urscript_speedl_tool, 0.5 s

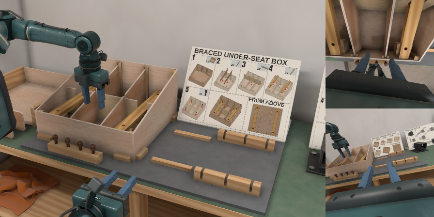R -90 541 724, 41 0 91, 91 0 -41, 40. L -224 542 1145, 2 100 4, 84 1 -55, 54. Base. Camera 723, 0 44 90, 100 -1 0

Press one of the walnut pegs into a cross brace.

speedl(in_tool([0.000, 0.000, 0.000, 0.00, 0.00, 0.00]), a=5) # right
rq_move(163) # right
speedl(in_tool([-0.163, -0.078, 0.084, -0.01, -0.25, 0.17]), a=5) # left
rq_move(129) # left
set_base([0.000, 0.000, 0.000])
